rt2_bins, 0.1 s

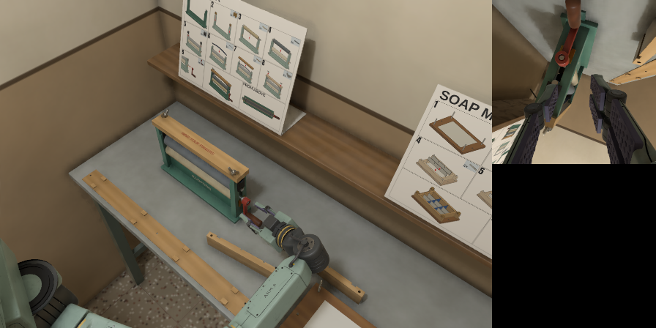R 783 -9 951, -5 91 -41, -92 -20 -34, 40. Base. Camera 423 -562 1911, 34 57 -75, 84 -54 -2

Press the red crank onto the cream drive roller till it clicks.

0 117 125 139 126 131 124 170 128 128 128
